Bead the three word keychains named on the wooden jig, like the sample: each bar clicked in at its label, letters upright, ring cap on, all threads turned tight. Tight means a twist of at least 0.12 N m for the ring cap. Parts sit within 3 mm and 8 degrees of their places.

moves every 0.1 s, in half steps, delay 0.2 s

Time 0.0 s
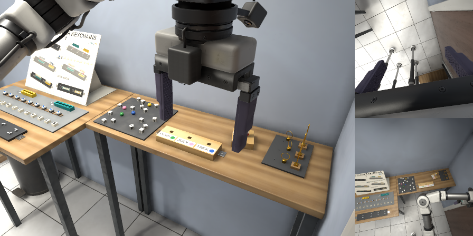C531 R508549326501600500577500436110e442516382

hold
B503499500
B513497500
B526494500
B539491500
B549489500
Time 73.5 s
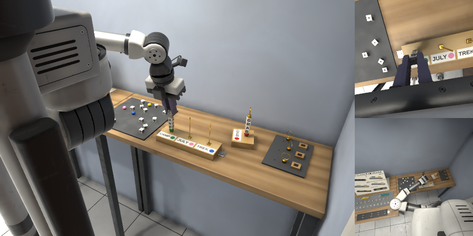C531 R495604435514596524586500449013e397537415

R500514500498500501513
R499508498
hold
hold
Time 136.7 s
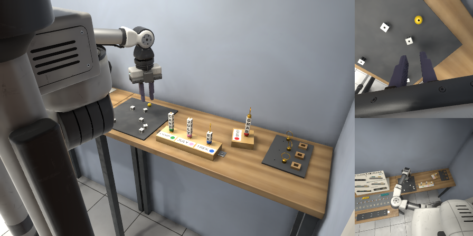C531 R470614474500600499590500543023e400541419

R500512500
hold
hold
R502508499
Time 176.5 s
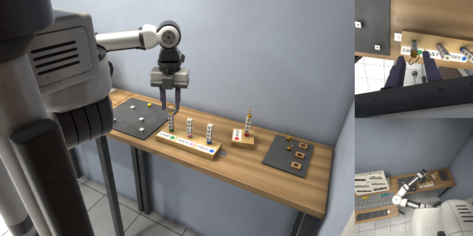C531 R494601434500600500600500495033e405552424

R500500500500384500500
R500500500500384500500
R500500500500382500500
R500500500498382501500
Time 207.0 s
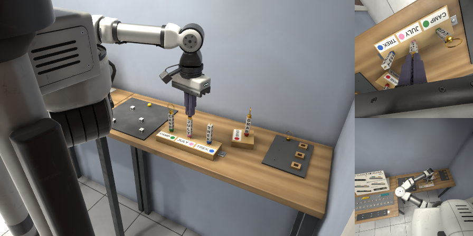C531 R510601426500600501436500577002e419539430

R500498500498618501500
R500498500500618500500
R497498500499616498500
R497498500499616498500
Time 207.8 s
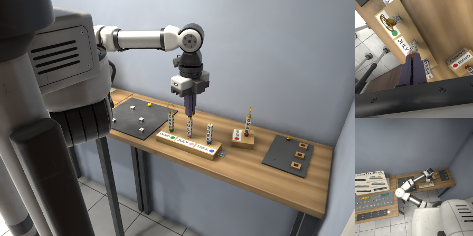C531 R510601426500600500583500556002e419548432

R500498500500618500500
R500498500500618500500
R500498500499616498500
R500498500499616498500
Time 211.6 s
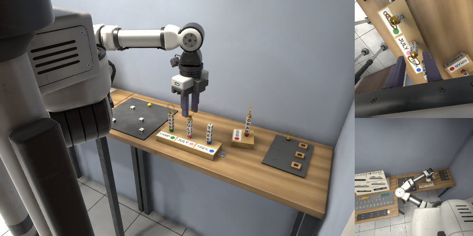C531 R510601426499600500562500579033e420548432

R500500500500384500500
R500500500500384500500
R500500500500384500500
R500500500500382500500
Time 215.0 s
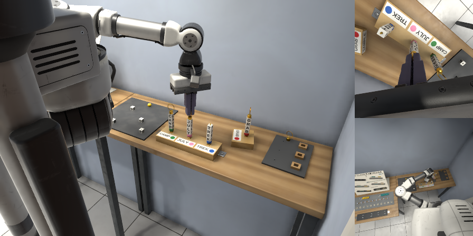C531 R510601426500600501402500479001e420532429

R499500498499612498500
R499500498500612500500
R499500498500612500500
R499500498498612501500
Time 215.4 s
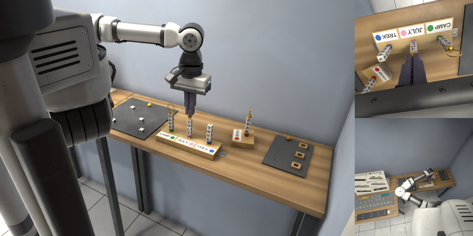C531 R510601426500600501417500555001e419539430

R499500498498612501500
R499500498498596501500
R497500500500568500500
R497500500500548500500
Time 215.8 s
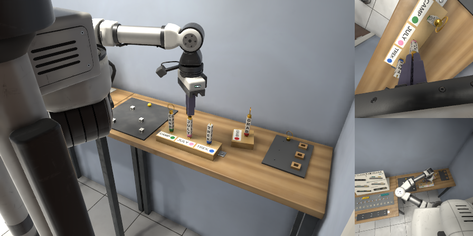C531 R510601426500600501481499598001e419543431

R497500500498540501500
R498500501498538501500
R498500501498536501500
R497500500500530500500
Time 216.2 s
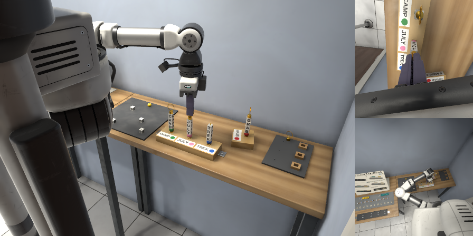C531 R510601426500600500521499598001e419545431

R497500500500520500500
R498500501500512500500
R498500501498510501500
R498500501498510501500
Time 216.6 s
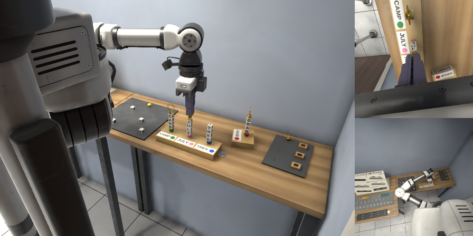C531 R510601426501600500541499591001e419546431

R497500500500508500500
R497500500500506500500
hold
hold
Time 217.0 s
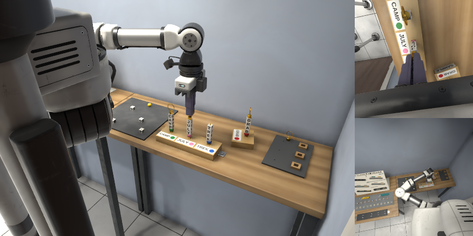C531 R510601426500600500547500588001e419546431

R500500500500500500500
hold
hold
hold
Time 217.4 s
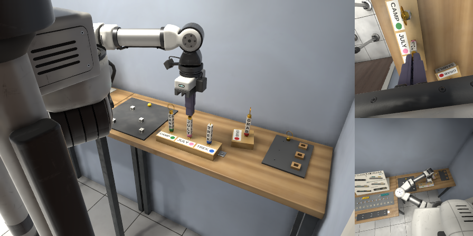C531 R510601426500600500548499588001e419546431

hold
R500500500
hold
hold
R500500500500500500524
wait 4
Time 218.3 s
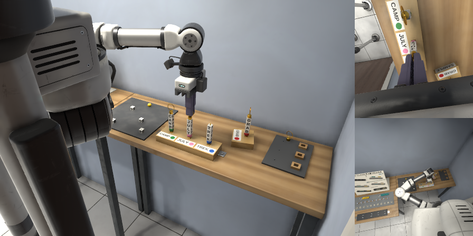C531 R510601426500600501548499588010e420546432

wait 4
R500502500
hold
hold
R500494500498502501500
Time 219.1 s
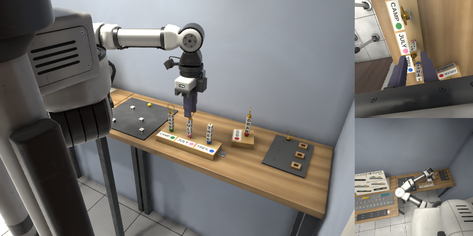C531 R510601426500600500548499588025e419546432

R500466500498506501500
R504436502501514502509
R528424502503534503500
R559430502504554505500
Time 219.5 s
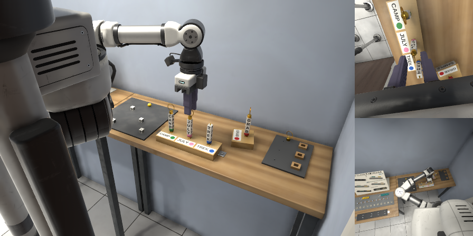C531 R510597426500600500550500587025e420545432

R589460503505566506500
R605490502507568505500
R612506504507568505500
R613512503507568502500
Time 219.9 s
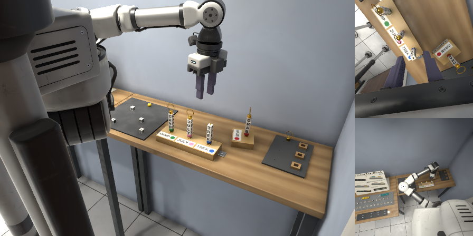C531 R523585426497600504579500561034e433538435

R613514503508568501500
R615514505508568501500
R616512503509568498500
R616516503509570498500
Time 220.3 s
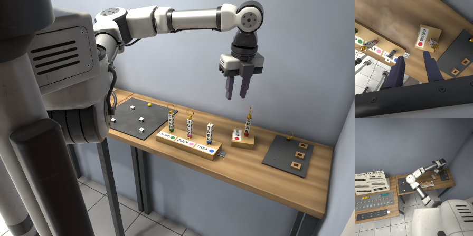C531 R547587427498599510599500517034e457539438

R615520505509570498500
R613528503509568495500
R608542503508568493500
R599560502508568493500
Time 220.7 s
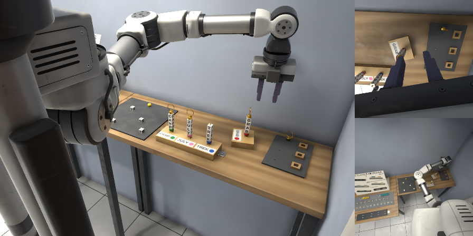C531 R571590427504599515595501468034e477540436

R581580502508568493500
R558592500506566492500
R534588500503554492500
R516570500503538495500
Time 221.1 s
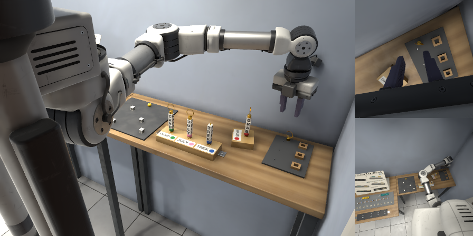C531 R589604427515598515569501427034e491547432

R504542502502520496500
hold
R500502500
R500502500500500500500
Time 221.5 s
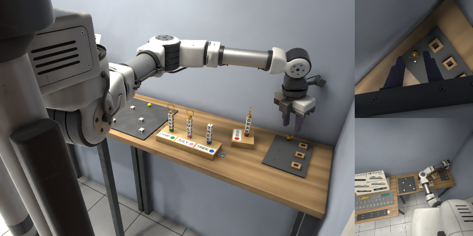C531 R593615427521597512549500413034e491555433

R500502500
R500502500
R500512500
R498524501
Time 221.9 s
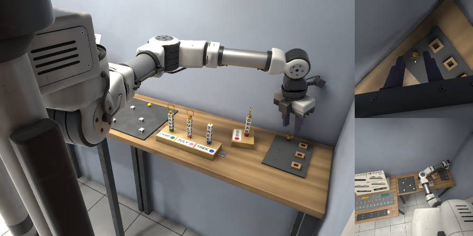C531 R593616427521597512549500413034e491556433

R498536501
R500540500
R502528499
hold
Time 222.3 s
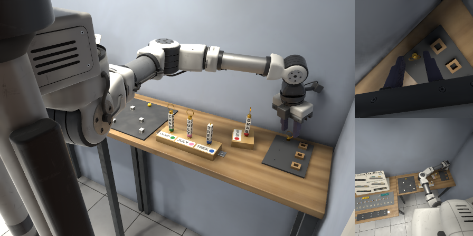C531 R593621427521597512549500413034e491558433

hold
R497498500500500500465
hold
R500500500
hold
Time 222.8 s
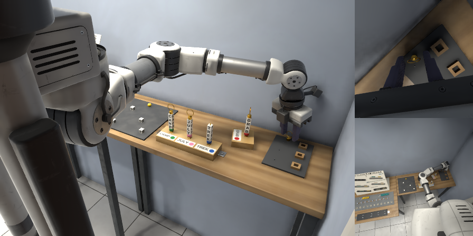C531 R593624427521597512549500413034e491560433

hold
hold
R500468500e498490501
R500436500500496500500e498476501
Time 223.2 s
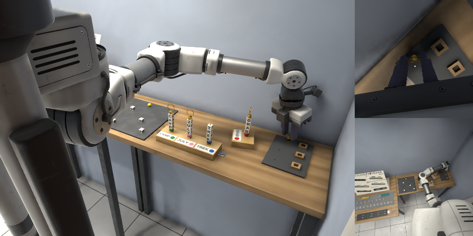C531 R593623427521597512549500413024e491560433

R497422503500468500500
R493426504500436500500
R486434502500414503500
R479438503500406503500
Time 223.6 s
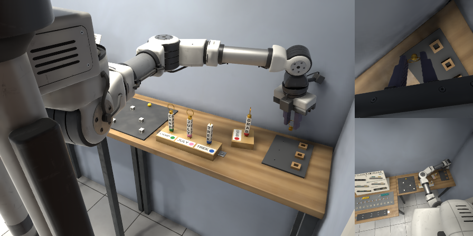C531 R592611427519597515562500421024e491555433

R469442500501402502500
R462446498500400500500
R455452497500400500500
R449458496501400502500
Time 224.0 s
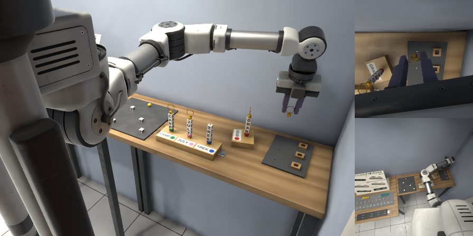C531 R587599427506597523597500477024e495546431

R444466493501400502500e493456495
R440472491501400502500e482438494
R436476489500400500500e475446498
R436480489498400501500e467468505
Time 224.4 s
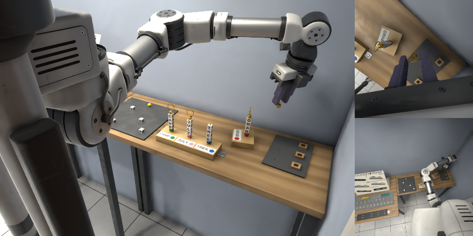C531 R576591426489597522589500546024e494539430

R436486489498400501500
R437490488498400501500
R437494485500400500500
R437494485501400502500
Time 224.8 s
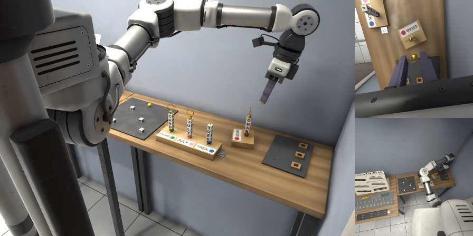C531 R563587424478597509537500593024e488531430

R437496485501400502500
R440498485498400501500
R441498487498400501500e417500513
R441496487500400500500e410496509
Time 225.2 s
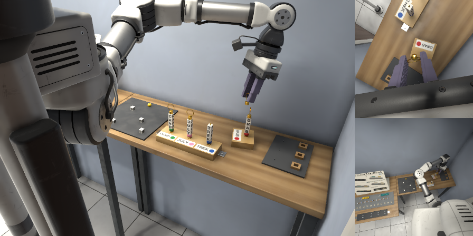C531 R550586421477597493467499594024e475528433

R443496489500400500500
R443498489498400501500e401494498
R444504490498400501500e400508497
R447512493498400501500e397502488
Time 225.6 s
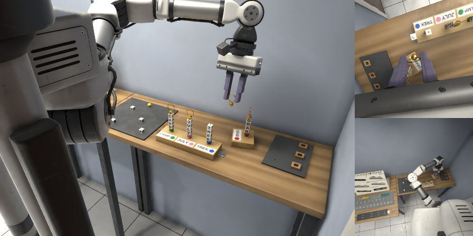C531 R538585418488597479413500549024e457526435

R452524493500400500500e405500481
R461536494501402502500e419500480
R476546497498410501500e442498481
R489546499498424501500e459516493
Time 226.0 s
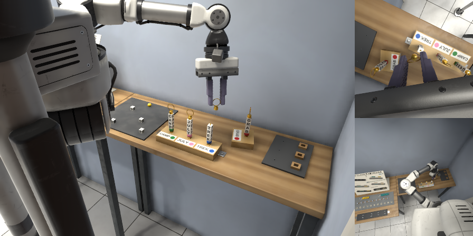C531 R527589417505597477402500480024e436526433

R496530501500454500500e476522500
R500512500500482500500e491516502
Re498504501
hold
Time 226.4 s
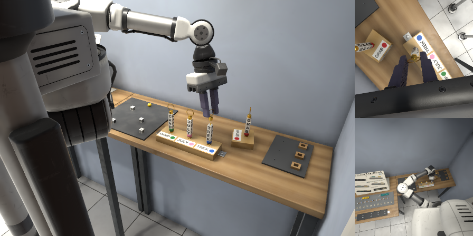C531 R525597417515597481420500440024e427529431

hold
R500508500
R500516500
R500520500
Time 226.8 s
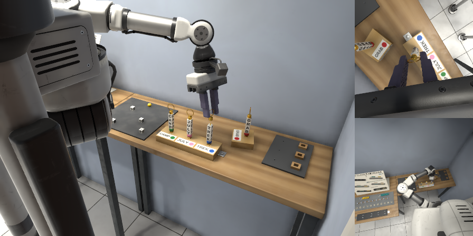C531 R525597417515597480421500439024e427529431

R500516500
R500514500
R500510500
R500506500
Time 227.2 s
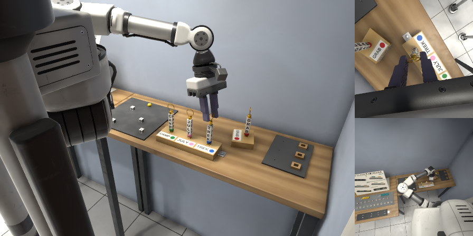C531 R525600417515597480420500439024e427530431

hold
hold
R500504500500516500500
R500504500500530500500
R500504500500538500500
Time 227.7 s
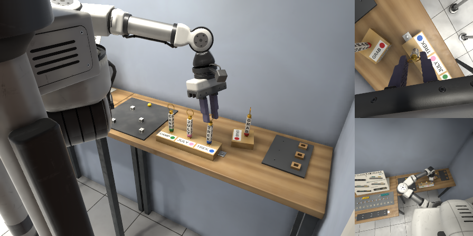C531 R525601417515597481420500439024e427531431

R500504500500540500500
R500504500500540500500
R500504500500536500511
R500504500500524500500
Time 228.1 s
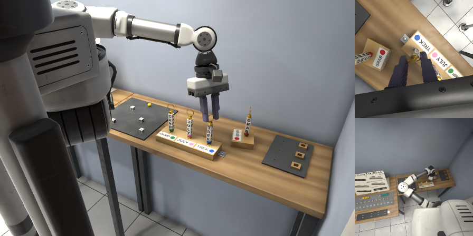C531 R525601417510597478408500460024e429533433

hold
hold
hold
hold
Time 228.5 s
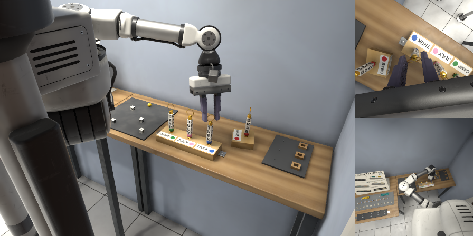C531 R525601417506597476403500477034e432535434

hold
hold
R497500500506538500500
R496500501510574499500
R496500501511592498500e533514511
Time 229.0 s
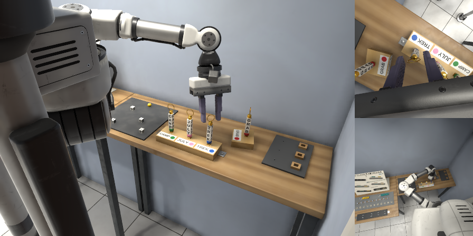C531 R525602417505597476402500478035e432535434

R497500503511594498500
R498500501510594497500
R498498501510592494500
R498500501508592491500
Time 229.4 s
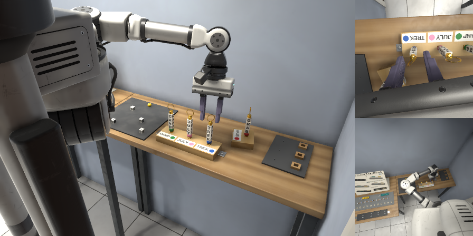C531 R524601417493599485409500542035e438537436

R500500503508594491500
R503500503505594490500
R503498500504594489500
R503498497502592487500
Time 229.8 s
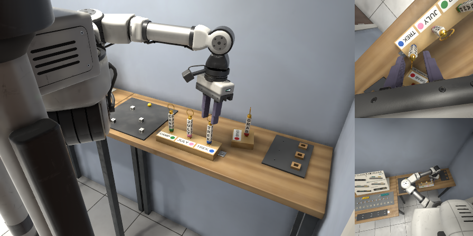C531 R524601417493600496455500589035e440539437

R503498497501586489465
R503500500499556493500
hold
R500500500
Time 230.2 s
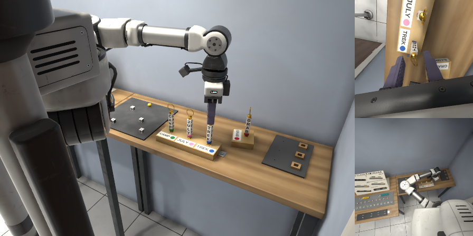C531 R525601417499600500516500599035e437543437

R499500498500500500500
hold
hold
hold
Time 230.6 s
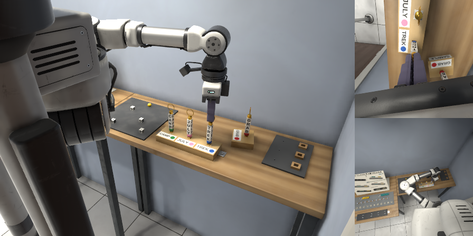C531 R525601417500600500520500598002e437543437

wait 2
R501500502500542500500
R501500502500584500500
R500500500500604500500e505524503
R500500500500606500500
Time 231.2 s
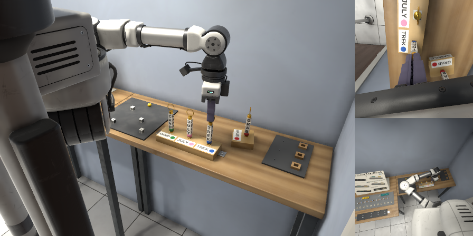C531 R525601417500600500530500595002e436544437

R500500500500606500500
R500500500500606500500
R500500500500606500500
R500500500500608500500
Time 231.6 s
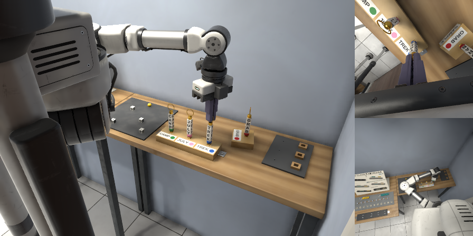C531 R525601417500600500587500549002e437548437

R500500500500608500500
R500500500500606500500
R500500500500606500500
R500500500500606500500
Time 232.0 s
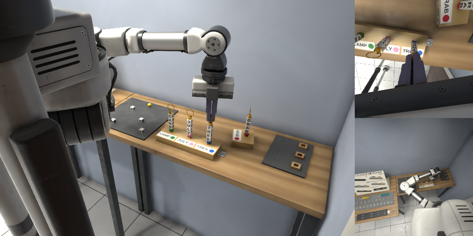C531 R525601417500600500597500476002e437551438

R500500500500606500500e501518502
R498500501500606500500
R498500501500606500500
R498500501500600500500
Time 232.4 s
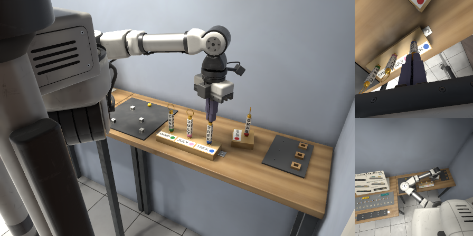C531 R525601417500600500554500416002e438554438

R498500501500564500500
R498500501500526500500
hold
hold
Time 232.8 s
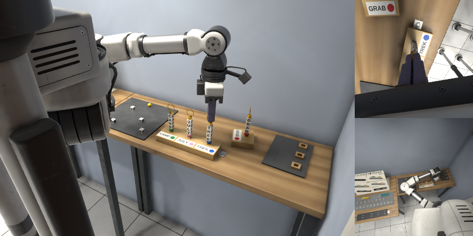C531 R525601417500600500492500400002e438556438

R498500501500498500531
hold
hold
hold
hold
